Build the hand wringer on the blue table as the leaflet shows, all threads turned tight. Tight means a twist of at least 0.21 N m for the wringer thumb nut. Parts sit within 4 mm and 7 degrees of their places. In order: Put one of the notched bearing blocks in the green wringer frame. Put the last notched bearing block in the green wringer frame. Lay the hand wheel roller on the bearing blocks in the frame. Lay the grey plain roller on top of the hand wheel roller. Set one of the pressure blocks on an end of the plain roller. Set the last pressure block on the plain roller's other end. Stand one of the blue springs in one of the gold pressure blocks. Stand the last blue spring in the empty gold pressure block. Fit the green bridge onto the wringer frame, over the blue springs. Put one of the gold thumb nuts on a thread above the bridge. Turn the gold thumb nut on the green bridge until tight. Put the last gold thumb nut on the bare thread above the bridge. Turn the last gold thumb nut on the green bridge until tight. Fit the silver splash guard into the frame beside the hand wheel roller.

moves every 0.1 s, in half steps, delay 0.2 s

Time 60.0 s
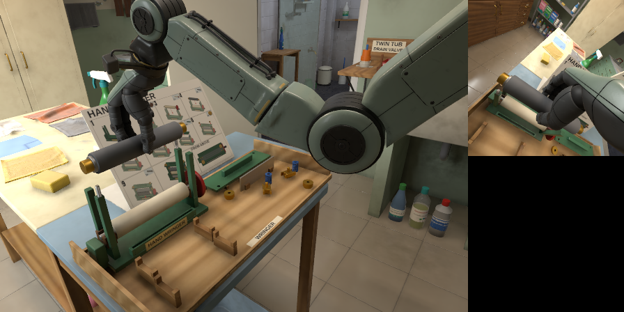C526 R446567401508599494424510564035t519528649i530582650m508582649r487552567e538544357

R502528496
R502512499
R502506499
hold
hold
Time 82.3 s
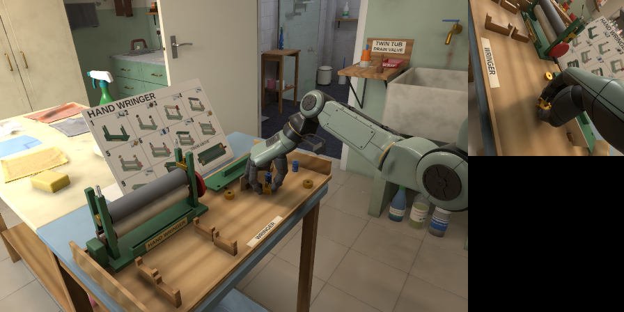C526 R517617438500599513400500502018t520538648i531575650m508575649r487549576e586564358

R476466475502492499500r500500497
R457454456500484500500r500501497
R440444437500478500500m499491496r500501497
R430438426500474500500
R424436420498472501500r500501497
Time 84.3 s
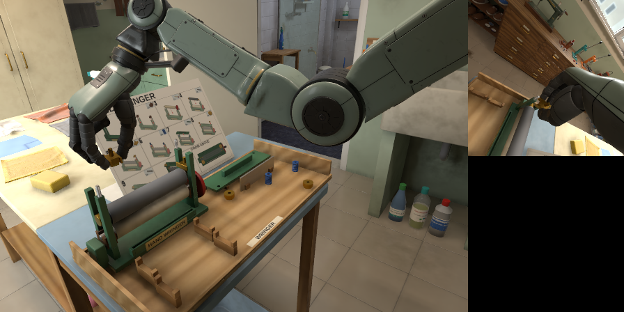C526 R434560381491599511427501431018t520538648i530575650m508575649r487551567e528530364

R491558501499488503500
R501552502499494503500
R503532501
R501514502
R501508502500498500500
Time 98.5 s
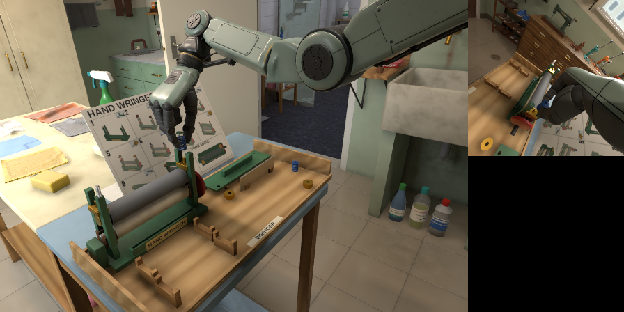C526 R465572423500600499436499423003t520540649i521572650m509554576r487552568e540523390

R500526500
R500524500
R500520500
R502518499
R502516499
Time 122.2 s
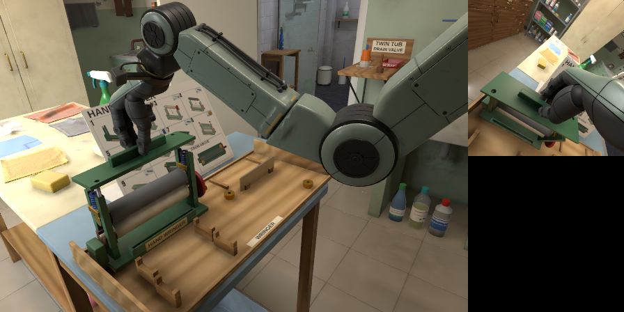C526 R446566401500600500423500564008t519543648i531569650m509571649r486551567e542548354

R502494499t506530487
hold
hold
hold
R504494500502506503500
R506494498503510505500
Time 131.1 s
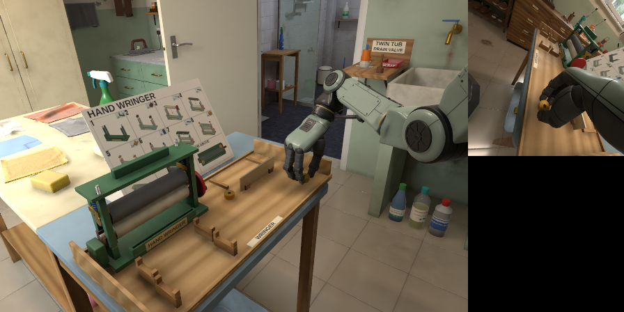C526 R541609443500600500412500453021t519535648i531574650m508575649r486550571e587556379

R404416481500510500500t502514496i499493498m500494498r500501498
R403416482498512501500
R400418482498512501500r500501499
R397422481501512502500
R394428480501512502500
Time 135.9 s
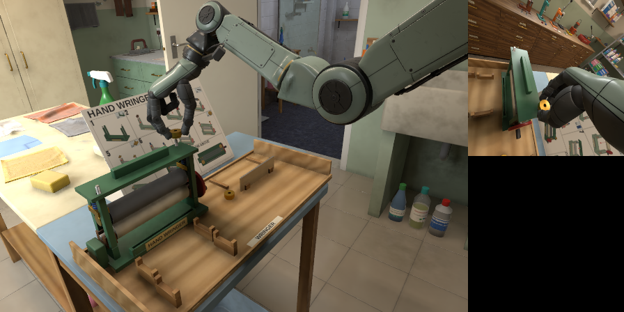C526 R461568427504600494402503483020t520535648i531574650m508576650r486552567e546534383

R502514499
R502516499
hold
hold
hold
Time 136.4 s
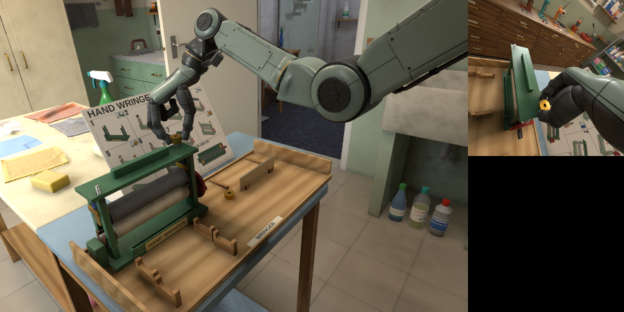C526 R461572427505600493402503483020t519536648i531574650m508576650r486552567e546535383

Rt501510498i499494498m500495498
Rt500503499i500498499m500498499
Rt500499500i500501500m500501500
hold
Ri500501500m500501500
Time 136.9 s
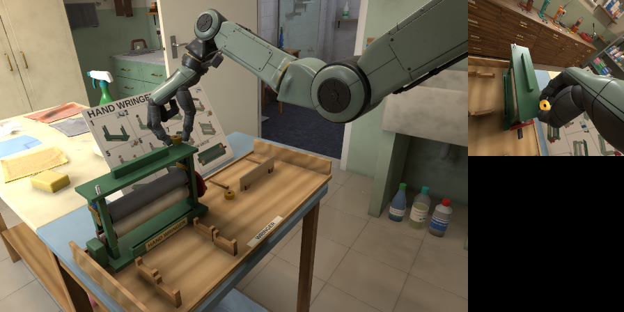C526 R461572427505600493402503483023t519534648i531575650m508577650r486552567e546535383

Rt500499500i500501500m500501500
R500500500t500497500i500503500m500503500
Rt500492500i499509500m500508500r500498503
Rt500494501r500497507
Rm500504500r500497509
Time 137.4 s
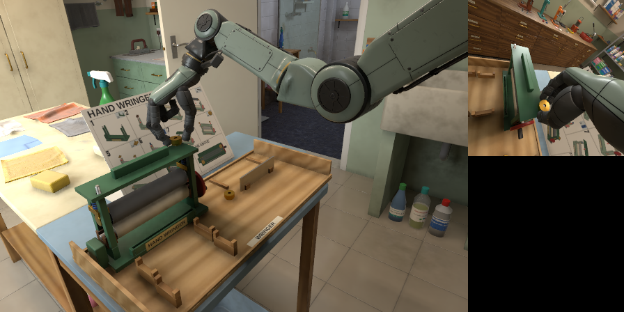C526 R461572427505600493402503483034t519529648i531582650m508583650r486551569e546535383

R497500495i500501500r500498507
R484502472508492505500t501501500r500500505
R468504451514484510500r500500503
R456502464510488508500r500500502
R445498493
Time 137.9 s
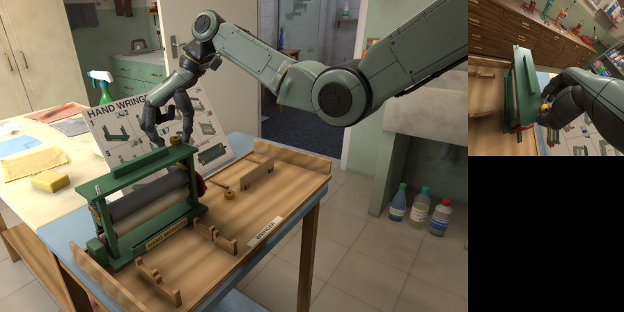C526 R457572422501600499403501477041t520525649i531585650m508585650r486548578e546538379

R455500529t498504499r500500501
R477500553t496504499
R515500557t493501500
R543500541t493497501
R555502507t496493501
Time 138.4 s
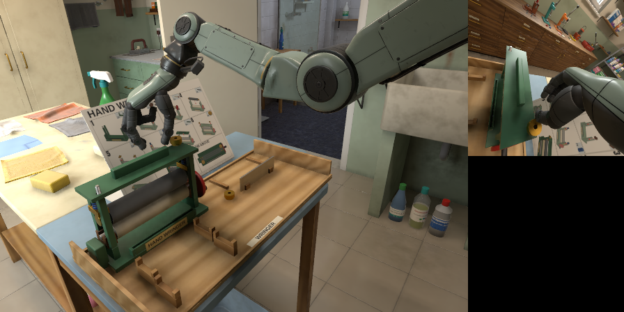C526 R449572428500600500403500475031t521535647i531585650m508585650r486548580e540529383

R549502473t500491501
R522502453t503493501
R488500445t506496501
R461500466t507501500
R445502493t506507500
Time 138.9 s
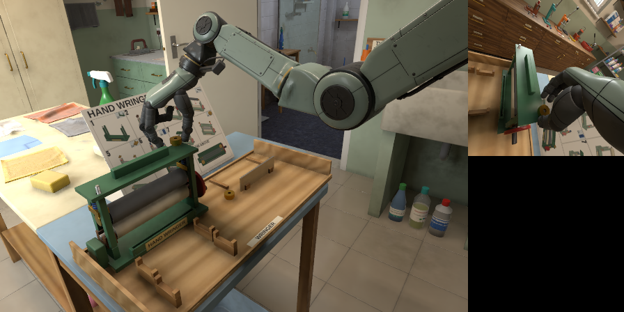C526 R457572422500600500403500475046t515519649i531585650m508585650r486548580e546538378

R456500528t501510499
R477500553t496510499
R513500556t492505499
R543500541t491499500
R557502511t494493501
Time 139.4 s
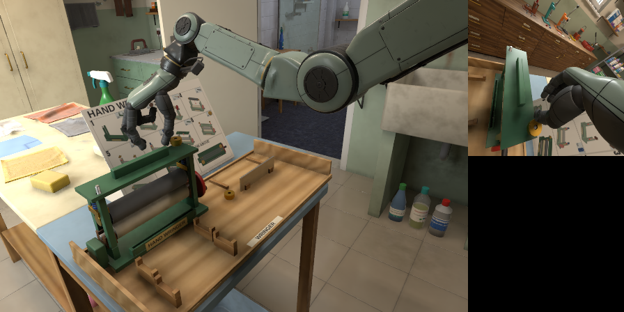C526 R449572427500600500403500475030t523536647i531585650m508585650r486548580e540529383

R553502475t498489502
R522502450t502490502
R489502443t506494501
R460502464t507500500
R443502494t506505500
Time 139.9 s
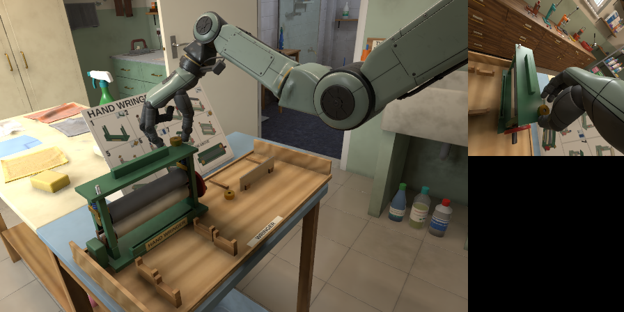C526 R457572422500600500403500475046t515520649i531585650m508585650r486548580e546538378

R455500529t502509499
R477498553t497510499
R514498558t492505499
R544500543t491499500
R557502511t493494501
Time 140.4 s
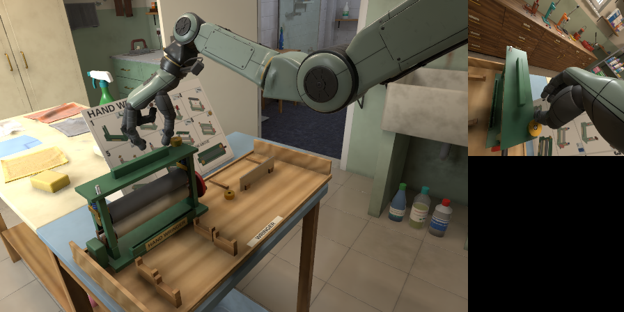C526 R449572427500600500403500475031t523535647i531585650m508585650r486548580e540529383

R553502475t497490502
R521502451t502490502
R486502445t505494501
R458502461t507500501
R442502488t506507500
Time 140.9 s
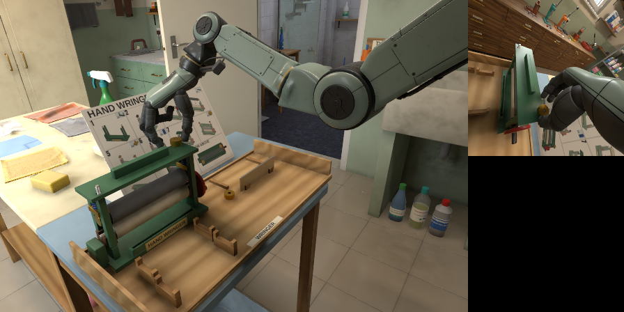C526 R457572423500600500403500475047t514519649i531585650m508585650r486548580e546538379

R445500526t502511499
R460498557t498511499
R505498566t495506499
R550498556t498502500
R563498516t498499500
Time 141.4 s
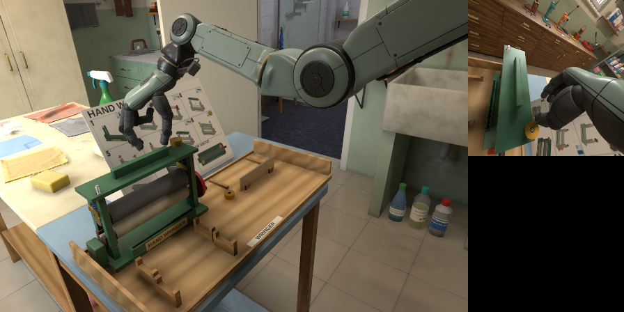C526 R447573429501600500403501475037t521529649i531585650m508585650r486548580e539526384

R551498469
R525500443
R497502440
R468502454t504503500
R443500475t503506499
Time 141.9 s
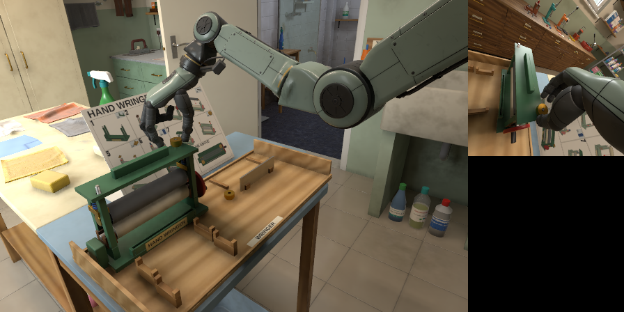C526 R457573422500600500403500475045t518521649i531585650m508585650r486548580e547538379

R438498507t500509499
R451498542t497508499
R474500560t498503500
R520498561t499499500
R561496546
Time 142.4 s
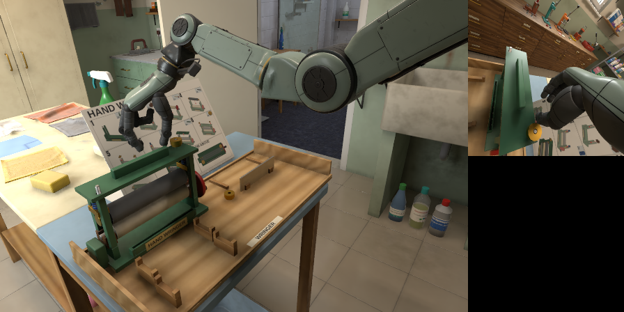C526 R445573427501600500403501475036t520530649i531585650m508585650r486548580e538526384

R565498501
R545498456
R517502439t500499500
R490502440
R460500457t503504500
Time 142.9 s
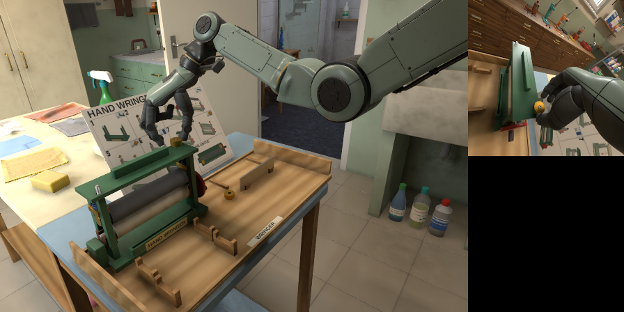C526 R458572426499600501403500475042t517524649i531585650m508585650r486548580e547537380

R439500480
R442500516t499507499
R457500547t497505499
R483498561t498502500
R531496559t499499500
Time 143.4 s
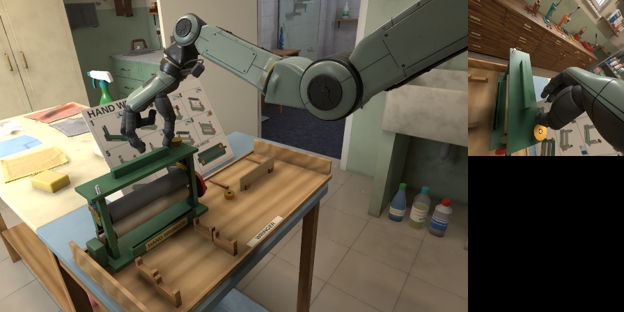C526 R446573425501600500403501475037t520529648i531585650m508585650r486548580e539529382

R563496538
R560500490
R541500449
R512502437
R485500443
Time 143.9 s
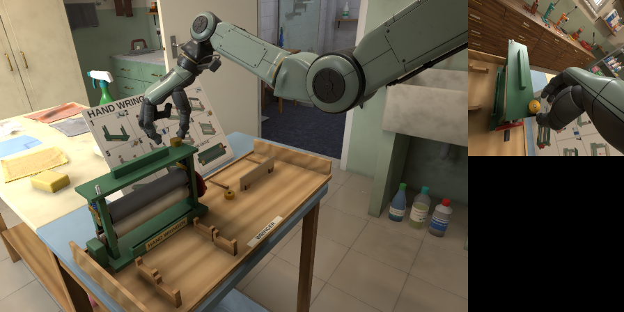C526 R458572428499600500403499475039t519527649i531585650m508585650r486548580e546535382

R457500459t503505500
R438500485
R442500521t499509499
R456500550t496507499
R490498561
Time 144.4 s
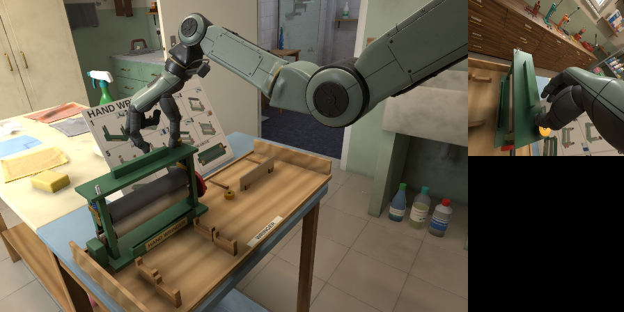C526 R448573422500600500403500475038t522528649i531585650m508585650r486548580e540532380

R538496559t499499500
R565496530t500497500
R558498479
R541500452500496500500
R524504468500482500500
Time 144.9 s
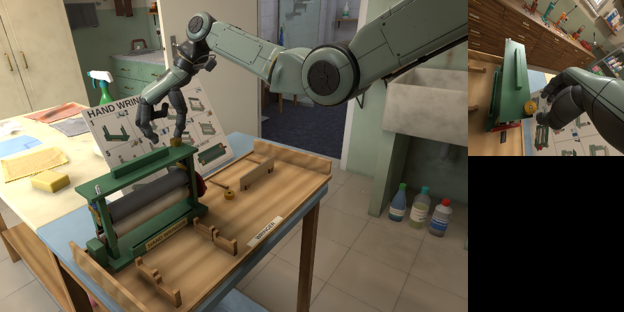C526 R457572431499600500403499475038t520528648i531585650m508585650r486548580e545532384

R515504493499466498500
R508502505499452498500
R502500503499446498500
R500498500500456500500
R500498496500480500500
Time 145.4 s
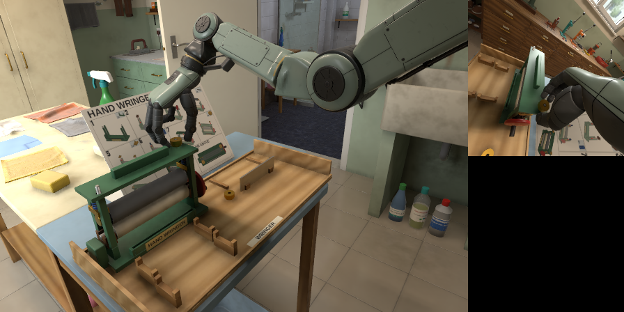C526 R461573428500600500417500444038t520527648i531585650m508585650r486548580e543527388

R501498497
R500498500
R501498502500500500500
R500500500
Rt500503500i500495500m500496500
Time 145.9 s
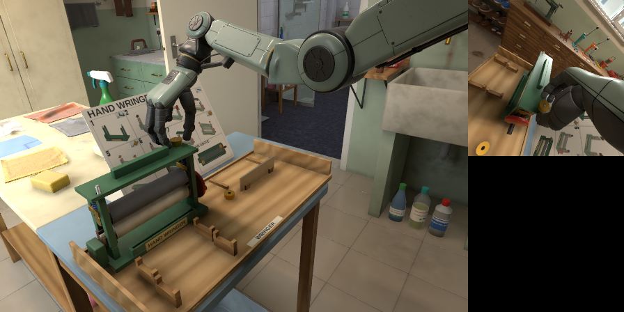C526 R461573427500600500423500437038t520527648i531585650m508585650r486548580e541524390

Rt500506500i500492500m500493500
Rt500510500i500489500m500490500
Rt500510501i500493500m500494500
Rt500503500i500498499m500494499
Rt500504498i499495498m499496498
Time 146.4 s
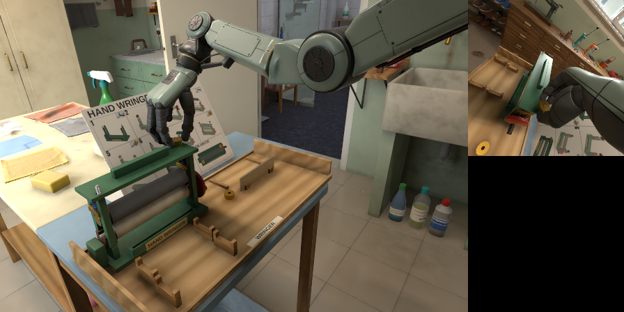C526 R461573427500600500423500437022t520535650i531576651m509577651r486548580e541524389

Rt501517493i498488496m499490495r500500497
Rt503530488i498483494m499485493r500500496
R501500502500512500500t503533487i498482494m499484493
R501498502500536500500r500500496
R500498500500552500500
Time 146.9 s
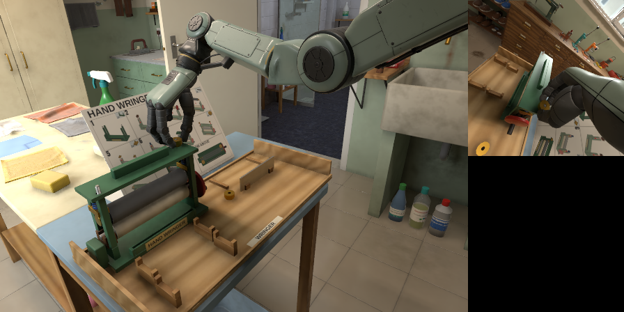C526 R461573427500600500420500439019t520537648i532574650m508576649r486548576e542525389

R500498500500562500500i496483494r500500497
R500498500502570499500t507531488r500501497
R498498501502576499500
R499498503503576501500t512530488m500484493r500501497
R499498503503576501500t514531488r500501497
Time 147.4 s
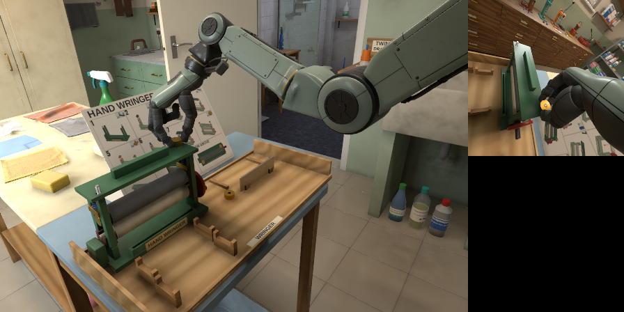C526 R461573426500600499400500496016t512538647i532571649m507575649r486549571e550542377

R499498503502576499500t515530489i496487495
R500498504502570499500
R500498504502542499500t516529489r500502499
hold
Rt517529489
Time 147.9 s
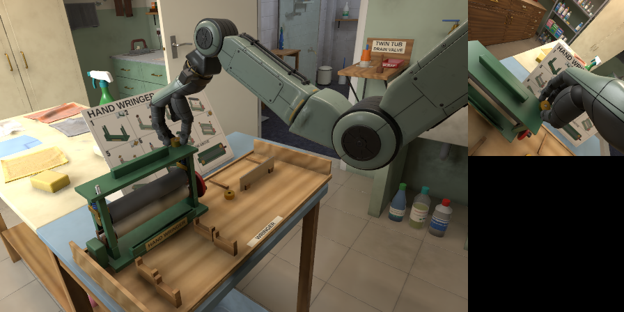C526 R460573426500600500415500553016t512538647i532571649m508576649r486551568e552549366

R503498505500502500500
hold
R502498503502508499500t516529489m499484493
R502498503502536499500
R502498503500562500500
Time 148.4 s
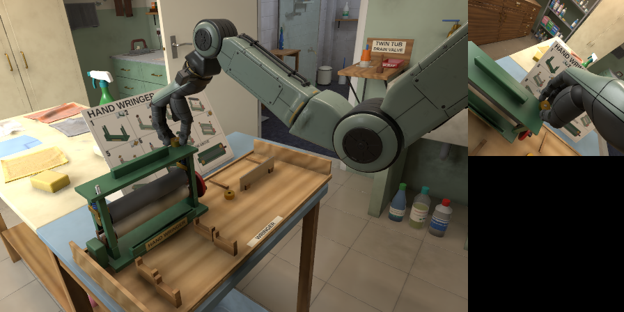C526 R460573426500600500416500555017t515537647i532571649m508576649r486552568e552549366

R502498503499574498500t516530489i496486494
R502498503501568497500
R504498507502542499500t516532488i495484494m500479492
Rt502526489m500477490
Rt491517493i498490497m500482493
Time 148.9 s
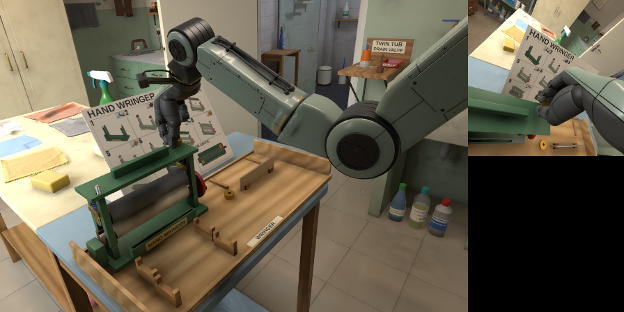C526 R459573426499600500455499589000t533551644i530565647m508576649r486552568e546548360

Rt489511496m499487495
Rt488507498i500491497m498490496
Rt487503500i499493498m499491497
R503498498500500500500t487501500
hold
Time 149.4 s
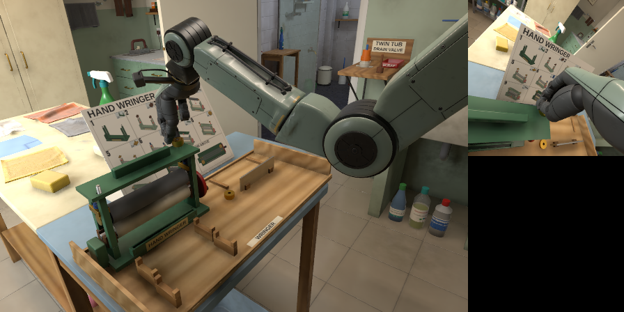C526 R459572427499600501457499590000t534554644i530567649m508571649r486552568e546548361

Rt488503499i499492498
hold
Rt493503500
Rt491496501i500499499m499497498r500499502
Rt489483503i501511500m499507499r500497507
Rt488475504i501517501m500514500r500498508
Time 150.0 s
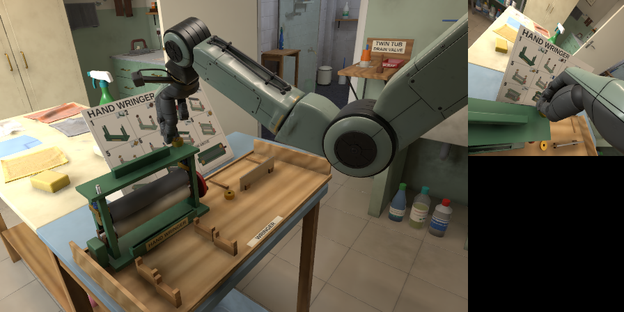C526 R459572428498600501457498590000t533553645i530566650m509570650r486552568e546548361

Rt487473504m500514500r500499507
R508508497t485473504i500510501m500509501r500499506
Rt489485501i500504500
Rt497498500
Rt502505500
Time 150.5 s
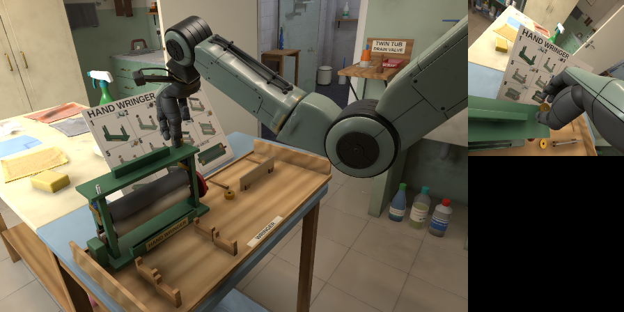C526 R460572427498600501457499590041t518524649i531584651m508585650r486549578e546548361

hold
hold
hold
Rt501501500
hold
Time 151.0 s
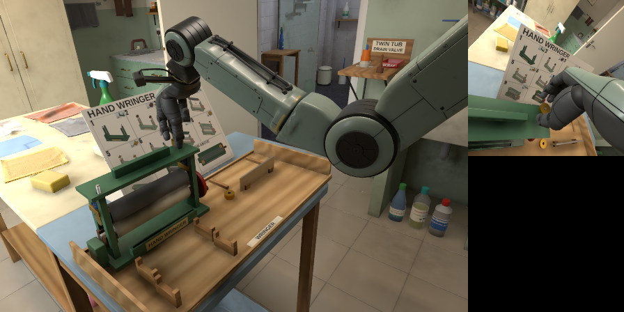C526 R460572427498600501457499590039t519527649i531585650m508585650r486548579e546548361

hold
R503494498499500498500t500499500i500501500m500501500
R511488498499498498500
R522482505501486497500
R536482512501472497500
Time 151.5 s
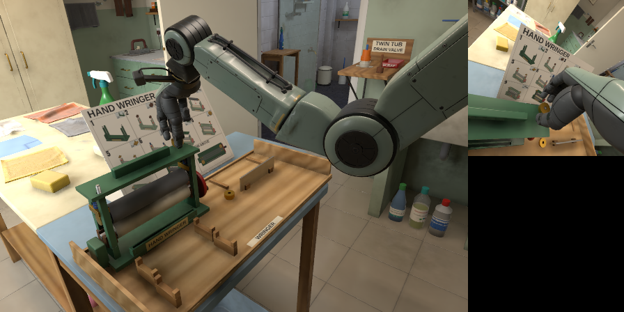C526 R461571427499600500456500590040t519527649i531585650m508586650r486548579e546548361

R555488519500454500500
R573498524498440501500
R583528529498438501500
R586562530498442501500
R577592526499448498500
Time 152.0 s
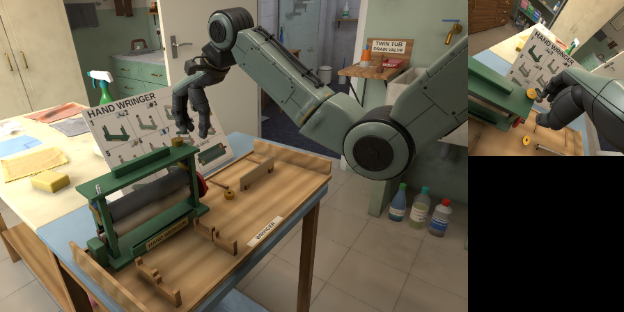C526 R477571432500600501422500562040t519526649i531586650m508586650r486548579e560553366

R562608522499454498500
R543608515500462500500
R524600508500468500500
R511574502500476500500
R504542502500486500500
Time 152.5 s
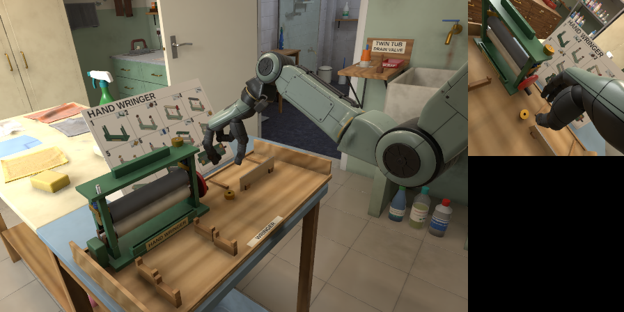C526 R492598437500600500403500525040t519526649i531586650m508586650r486548579e572558367

R500520500500494500500
R500508500
hold
hold
hold
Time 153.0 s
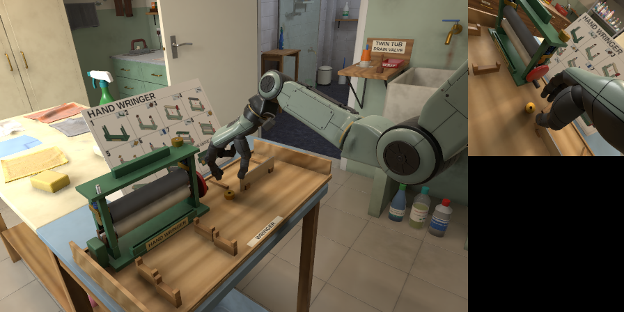C526 R492605438500600500402500518040t519526649i531586650m508586650r486548580e572557368

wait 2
R498512494500492500500
R497528488500484500500
R496542483500480500500
R495550482501476502500
R497542485501484502500
R500528493500494500500
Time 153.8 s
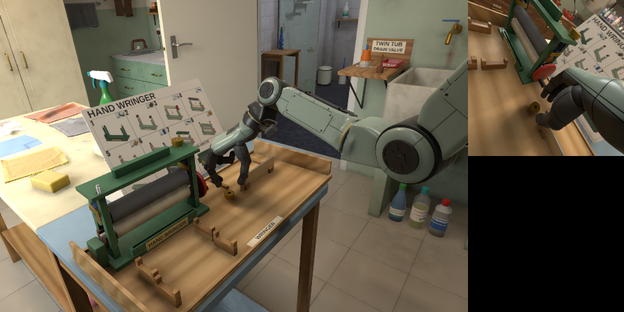C526 R491612435500600500400500506040t519526649i531586650m508586650r486548580e572557368

R499514498
R500506500
hold
hold
R500500500
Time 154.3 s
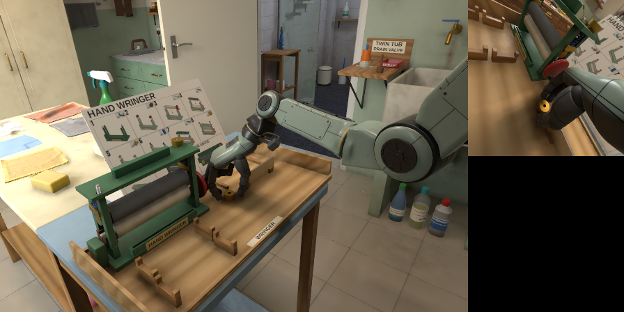C526 R491617433500600500400500500040t519526649i531586650m508586650r486548580e572557369

hold
hold
Ri500501499
hold
hold
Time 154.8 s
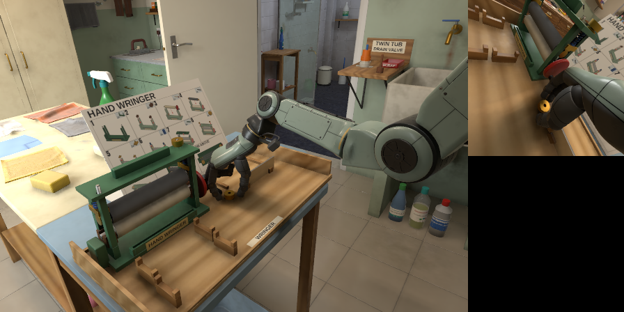C526 R491617433500600500400500500040t519526649i531586650m508586650r486548580e572557369

R498500501
hold
R500500500
hold
hold
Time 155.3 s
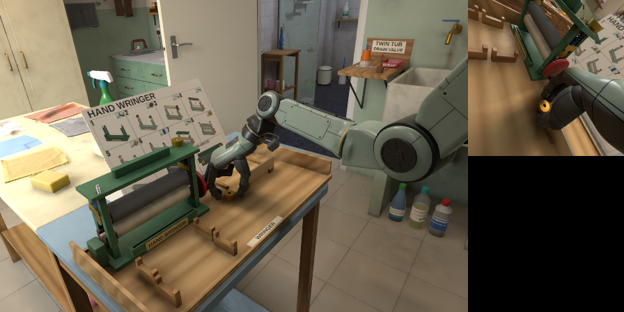C526 R491617434500600500400500500041t519526649i531587649m508586650r486548580e571557369

Rt500504500i500498501m500496500
Rt500508500i500494501m500493500
Rt500511500i500491500m500490500
Rt500511500i500489500m500489500
Rt500505500i500494500m500495500
Rt500499500m500500499
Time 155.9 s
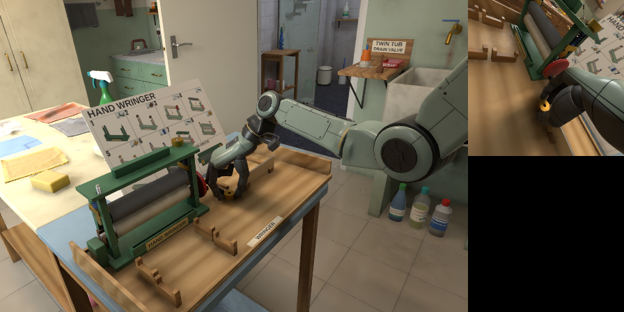C526 R491617434500600500400500500024t519534649i531578650m508576650r486548580e571557369

Rt501507498i499498499m500497499r500500499
Rt501513496i499495498m500494498r500500497
Rt502518494i499493497m500492497r500500496
Rt501517495
R500494500i499492498m499492497r500500497
